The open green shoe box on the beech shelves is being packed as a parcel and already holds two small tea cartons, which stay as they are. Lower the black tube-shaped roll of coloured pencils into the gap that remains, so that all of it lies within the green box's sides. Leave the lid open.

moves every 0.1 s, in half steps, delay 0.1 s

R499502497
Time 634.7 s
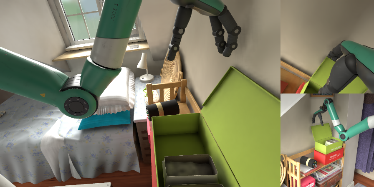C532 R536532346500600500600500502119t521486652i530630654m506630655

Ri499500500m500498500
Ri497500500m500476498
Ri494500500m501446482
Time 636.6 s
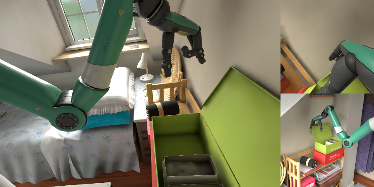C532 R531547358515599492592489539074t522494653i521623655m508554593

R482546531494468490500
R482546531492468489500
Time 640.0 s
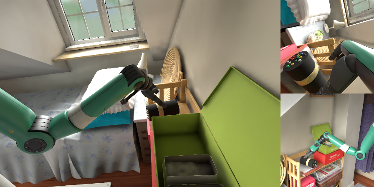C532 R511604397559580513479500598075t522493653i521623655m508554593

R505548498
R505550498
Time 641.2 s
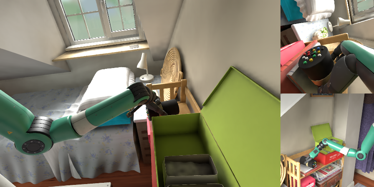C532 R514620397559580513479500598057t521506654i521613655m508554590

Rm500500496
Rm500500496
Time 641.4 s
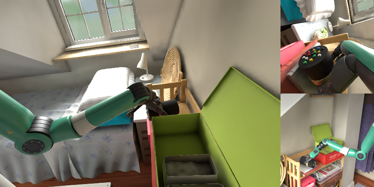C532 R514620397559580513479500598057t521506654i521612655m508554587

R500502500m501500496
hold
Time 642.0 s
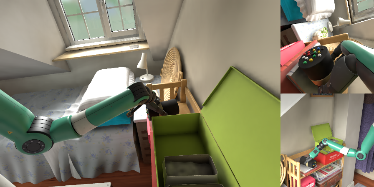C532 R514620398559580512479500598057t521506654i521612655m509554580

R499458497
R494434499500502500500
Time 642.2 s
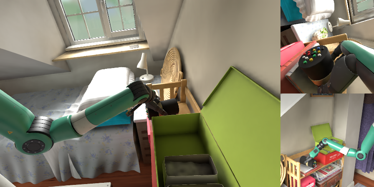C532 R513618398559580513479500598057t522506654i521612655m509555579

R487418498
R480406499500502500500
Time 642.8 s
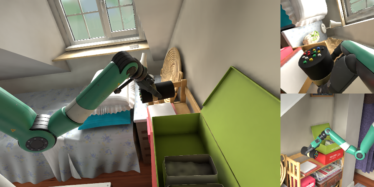C532 R507588398560579510483500599058t522506654i521612655m509556579

R485406468499506502500
R495420444502506501500
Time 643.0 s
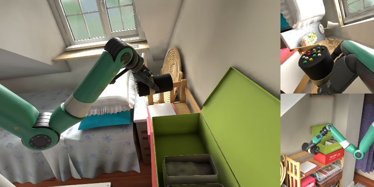C532 R505577395560579509485500599058t522506654i521612655m509556578

R505440424502508501500
R516466407499508502500
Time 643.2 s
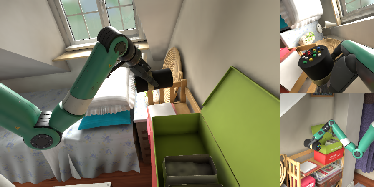C532 R505569389560579508487500599058t522506654i521612655m509556578

R523488402499508502500
R528502397500508500500
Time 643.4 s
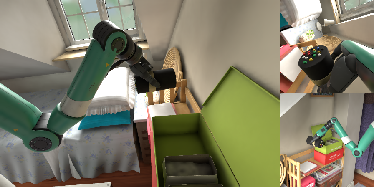C532 R507566379560580507490500599058t522506654i521612655m509556578

R528508397498506499500
R527512399497506501500
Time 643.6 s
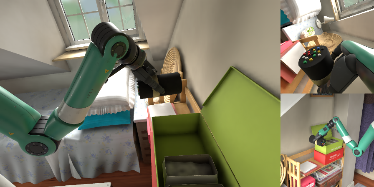C532 R510567368560580505492499600058t522506654i521612655m509556578

R528512400499508502500
R528512400500508500500
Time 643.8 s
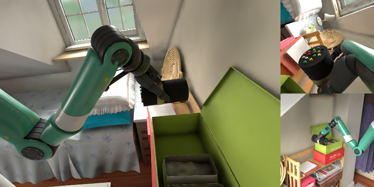C532 R513568357560580504494500600058t522506654i521612655m509556578

R528512400498506499500
R524512409498506499500
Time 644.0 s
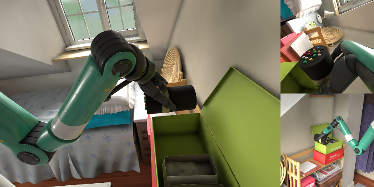C532 R516569346560580502497499600058t522506654i521612655m509556578

R520510421500506500500
R517508439
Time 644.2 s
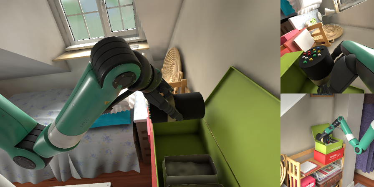C532 R519570336561580501499499600058t522506654i521612655m509556578

R512506459
R505502478497502501500t500530498i503471499
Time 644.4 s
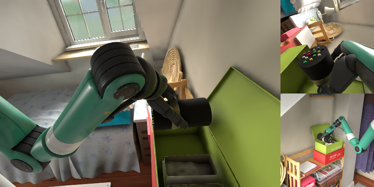C532 R521571331560580501499499600058t522506654i521612655m509556578

hold
hold
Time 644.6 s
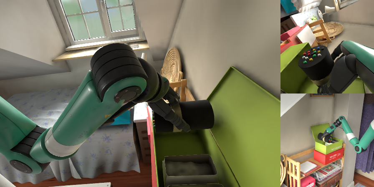C532 R521571329560580500500500600058t522506654i522612655m509556578

hold
R500514500501502498500
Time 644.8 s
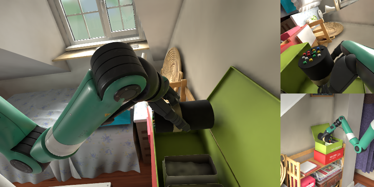C532 R521571329560580500500500600058t521506654i522612655m509556578

R500526500500504496500
R499538497
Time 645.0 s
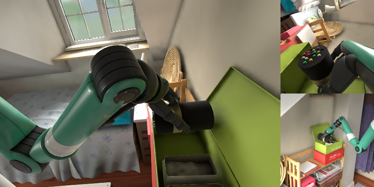C532 R521573329561579499501500600058t521506654i522612655m509556578

R499544497501500498500
R499548497
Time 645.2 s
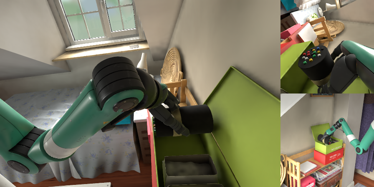C532 R521577329562579499502500600058t521506654i522612655m509556578

R498550499
R501550498
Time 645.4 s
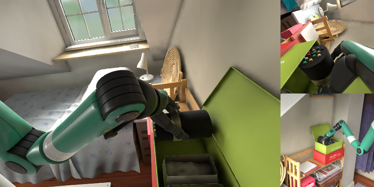C532 R521582329562579499502500600058t521506654i522612655m509556578

R499550497
R499550497
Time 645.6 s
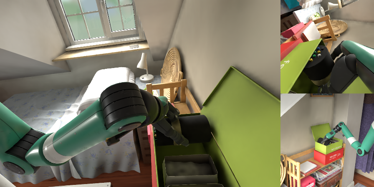C532 R522588329562579499502500600058t521506654i522612655m509556578

R499548497
R498538499
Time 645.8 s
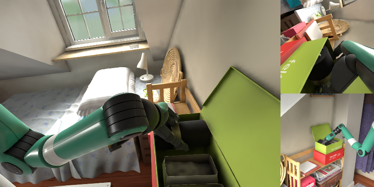C532 R521593329562579499502500600058t521506654i522612655m509556578

R500528500
R501524498
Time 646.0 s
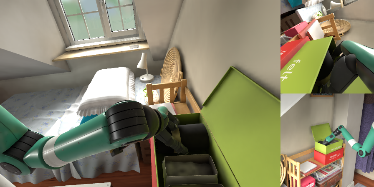C532 R521597329562579499502500600058t521506654i522612655m509556578

R499520497
R499512497
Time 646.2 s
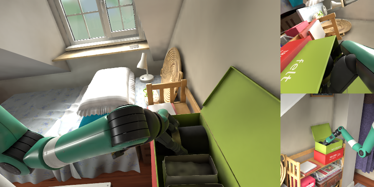C532 R522599329562579499502500600058t521506654i522612655m509556578

Rt502530498
hold
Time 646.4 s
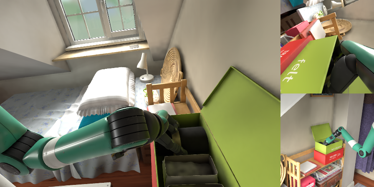C532 R521600329562579499502500600059t521505654i522613655m509556578

hold
Rt501515500i501486501
Rt499500500i500499500
Rt500499500i500501500
Rt500498500i500501500
R500494500i500501500
R500476500
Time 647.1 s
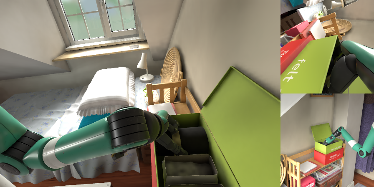C532 R521600329562579499502500600061t521503654i522614655m509556578

R501452498t500501500
R501434498
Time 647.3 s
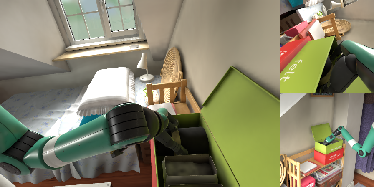C532 R521596329562579499502500600061t521503654i522613656m509556578

R496426498i500502500
R492424498
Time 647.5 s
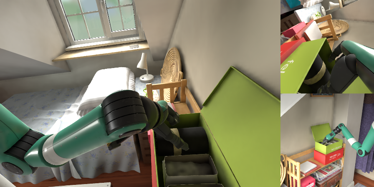C532 R521588329562578499502500600061t521503654i522614655m509556578

R474428498501500498500t500492500i500507500m500499506
R452434498501500494500t500488500i500511499m500500507
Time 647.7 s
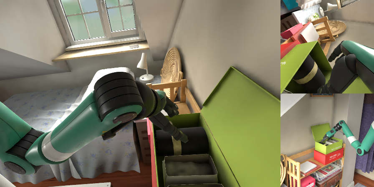C532 R520579329562578499502500600062t521503654i522615655m509556579

R438446498500500491500t501485499i500512498m500500507
R438458498500500491500t501490498m500500507
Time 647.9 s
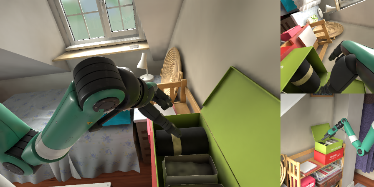C532 R514572330565576499502500600075t521494654i522624655m509555584

R447472498500500491500i500504499m500499506
R461482498t500497499m500499506
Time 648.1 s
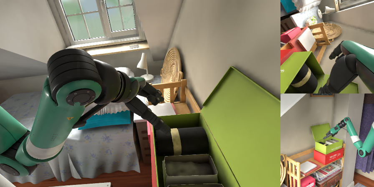C532 R507567330568574499502500600083t522488652i522628653m509555588

R477490497499500497500i500501500
R491498495501500498500
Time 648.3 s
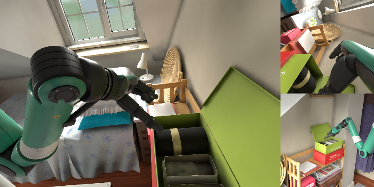C532 R503565330569572499502500600085t522487652i522629653m509554592

hold
R502502496
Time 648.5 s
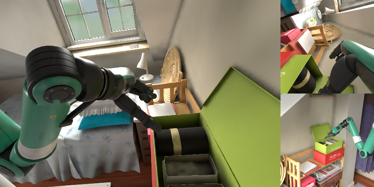C532 R503565330569572499502500600085t522486652i522629653m509554593

hold
hold
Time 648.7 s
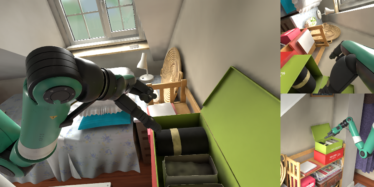C532 R503565329569572499502499600085t522486652i522629653m509554593

hold
hold
